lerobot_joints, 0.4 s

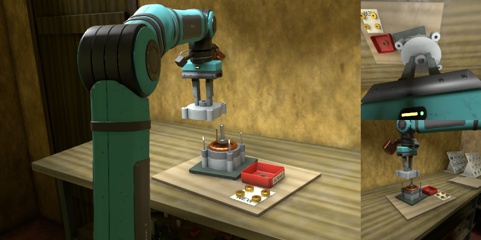R joints -16 7 86 0 88 15, 702 185 222, 0 0 -100, -2 100 0, 29. Camera -375 -445 509, 80 54 -26, 54 -84 -7
{"j1.pos": -16.1, "j2.pos": 6.7, "j3.pos": 85.5, "j4.pos": 0.1, "j5.pos": 87.7, "j6.pos": 15.1, "grip.pos": 26}

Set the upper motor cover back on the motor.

{"j1.pos": -11.8, "j2.pos": 7.3, "j3.pos": 86.1, "j4.pos": -0.2, "j5.pos": 86.5, "j6.pos": 10.9, "grip.pos": 0}
